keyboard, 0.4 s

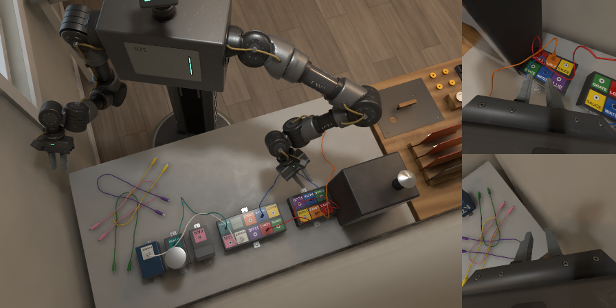R -587 1326 410, -8 76 -64, -99 0 13, 26. L 305 1357 370, 58 67 -46, -75 23 -62, 26. Base. Camera 1489, 2 94 33, 100 -2 0

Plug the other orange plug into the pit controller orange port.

L> d11 f25 w103 i20 e20 l1
